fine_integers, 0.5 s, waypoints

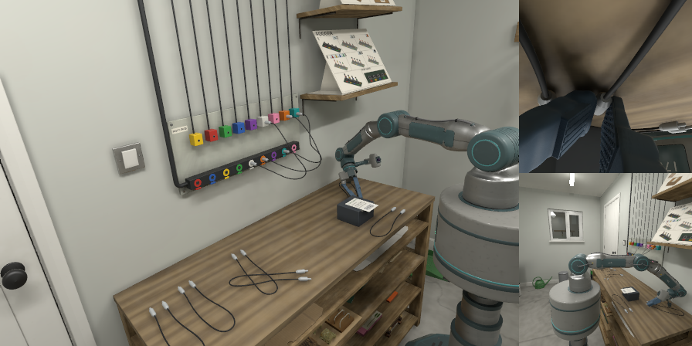R 561 -138 19, -59 48 -65, -77 -59 26, 10. Base. Camera -103 1182 716, 67 -66 -35, -72 -68 -9
56148,-13775,1873,-23726,13493,12384,993,0,0,0

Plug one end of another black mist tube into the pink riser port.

56136,-13934,3792,-23752,13530,12378,0,16,-4,-2
